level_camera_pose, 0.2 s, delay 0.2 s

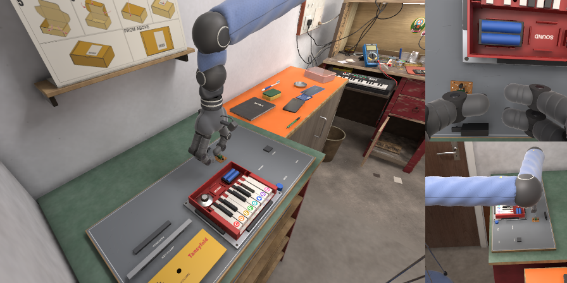R -20 456 520, -3 100 -5, -68 -6 -73, 14, tips 0 -19 159, 15 18 160, -15 18 161. Camera 524, -3 60 80, 100 4 0
R495614380497600495432494427014t500500500i500500500m500500500

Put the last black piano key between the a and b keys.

R490614389492600500400492499014m500501500
